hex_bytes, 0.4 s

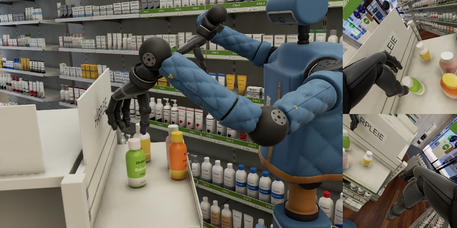R 54 189 1260, 0 100 0, -100 0 -3, 96, tips 17 -13 122, 29 106 123, 6 107 125, -18 107 121. L -109 260 883, -3 100 3, 73 4 -68, 53, tips 17 -12 123, 27 -82 125, 6 -82 124, -16 -82 121. Camera 426, -1 26 97, 100 5 0

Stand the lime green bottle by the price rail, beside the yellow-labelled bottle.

7FF8008008008008000008008008008008008008008008008008008007F68109A180080581D8BC8007BE80080181E7FF8008227FF7FE824800
